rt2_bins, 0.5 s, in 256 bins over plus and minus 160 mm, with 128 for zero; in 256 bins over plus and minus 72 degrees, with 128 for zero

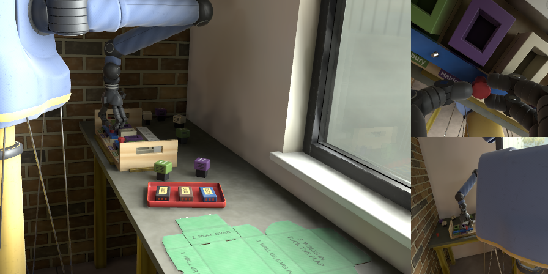R 525 -136 931, 0 0 -100, -31 -95 0, 16, tips 0 -20 158, 15 19 160, -15 18 159. Base. Camera -1278 -1197 1518, 91 31 -28, 33 -94 6

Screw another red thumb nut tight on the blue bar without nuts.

0 129 128 128 128 128 35 253 128 125 129 128 130 129 128 131 130 128 128 128
